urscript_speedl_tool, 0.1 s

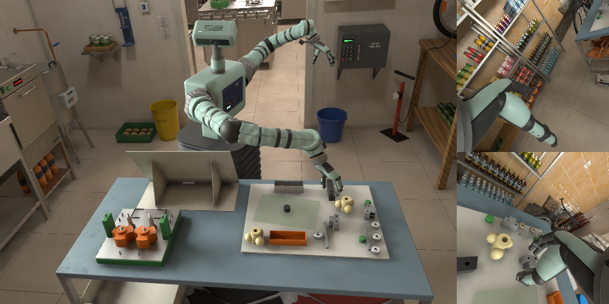R 308 883 1103, -1 100 1, 62 1 -78, 46, tips 13 10 105, 20 69 106, 5 69 105. L 439 674 1894, 0 100 0, -86 0 51, 81, tips 13 10 103, 18 -89 104, 3 -89 105. Base. Camera 1003, -5 53 85, 100 9 0

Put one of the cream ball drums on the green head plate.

speedl(in_tool([0.140, 0.085, 0.031, -0.03, -0.01, -0.37]), a=5) # right
rq_move(109) # right
set_thumb([0.000, 0.000, 0.000]) # right
set_index([0.000, 0.000, 0.000]) # right
set_middle([0.000, 0.000, 0.000]) # right
speedl(in_tool([0.000, 0.000, 0.000, 0.00, 0.00, 0.00]), a=5) # left
rq_move(0) # left
set_thumb([0.000, 0.000, 0.000]) # left
set_index([0.000, 0.000, 0.000]) # left
set_middle([0.000, 0.000, 0.000]) # left
set_base([0.000, 0.000, 0.00])
